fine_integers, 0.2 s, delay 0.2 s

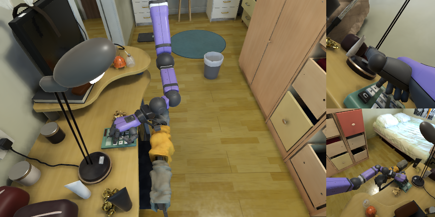R 636 -183 762, 36 -55 -75, 37 -66 66, 0, tips 62 56 51, 17 52 120, 6 36 87, -9 32 79, -20 33 72. Base. Camera 1018 61 1395, -66 -5 -75, -1 100 -6
63582,-18321,76158,23563,6340,2877,0,6246,5626,5081,1728,5226,12003,621,3637,8676,-870,3177,7852,-2009,3260,7242,0,0,0

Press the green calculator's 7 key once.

63423,-18208,78378,23589,6364,2832,0,6244,5618,5072,1743,5048,11974,615,3618,8748,-867,3172,7834,-2000,3257,7233,-7,-5,0
